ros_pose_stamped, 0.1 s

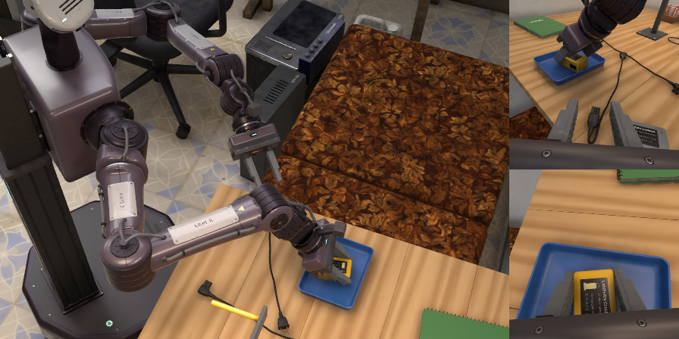R 377 -642 26, 48 -43 -77, -67 -74 0, 45. L 337 -392 97, -16 -90 -40, -98 17 0, 38. Camera -206 -1194 1386, 33 52 -79, 84 -54 0
right_pose: {position: {x: 0.3769, y: -0.6415, z: 0.0264}, orientation: {x: 0.876, y: -0.340, z: 0.320, w: 0.122}}
right_gripper: {position: 0.0446}
left_pose: {position: {x: 0.3371, y: -0.3919, z: 0.0969}, orientation: {x: 0.538, y: -0.641, z: 0.351, w: 0.420}}
left_gripper: {position: 0.0378}

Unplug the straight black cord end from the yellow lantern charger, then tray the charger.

right_pose: {position: {x: 0.3773, y: -0.6415, z: 0.0271}, orientation: {x: 0.876, y: -0.340, z: 0.319, w: 0.122}}
right_gripper: {position: 0.0646}
